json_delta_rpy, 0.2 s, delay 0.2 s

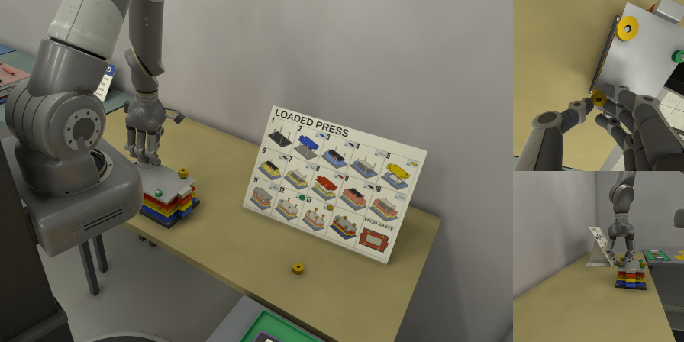R 362 249 118, -2 5 -100, -86 -51 0, 15, tips 0 -20 175, 30 12 178, 0 18 177, -30 6 176. Base. Camera -145 -646 794, 60 55 -58, 71 -70 7

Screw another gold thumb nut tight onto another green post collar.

{"arm": {"position": {"x": 4.8, "y": 0.9, "z": -1.0}, "rotation": {"roll": 0.0, "pitch": 0.1, "yaw": -20.8}, "grip": 0.00, "thumb": {"thumb_x": 0.0, "thumb_y": 5.7, "thumb_z": -3.8}, "index": {"index_x": 0.0, "index_y": -3.2, "index_z": -1.1}, "middle": {"middle_x": 0.0, "middle_y": -3.2, "middle_z": -0.7}, "ring": {"ring_x": 0.0, "ring_y": -3.6, "ring_z": -2.1}}}
